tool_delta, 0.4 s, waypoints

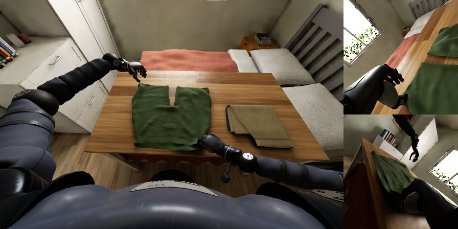R 154 601 191, -27 92 27, -66 -39 65, 0, tips 16 41 126, 22 52 126, 8 52 126, -12 47 121, -28 49 109. L -195 494 595, 8 99 12, -57 15 -81, 33, tips 15 -23 124, 21 -71 125, 4 -71 125, -13 -72 122, -28 -74 109. Base. Head 3 57. Camera 626, 0 84 54, 100 0 0

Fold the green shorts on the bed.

R504509503500502497500t505543475i497474487m496487493r500500500l500500500 L505495500500500501499t500500500m500499500r500501500l500500500 B500500480
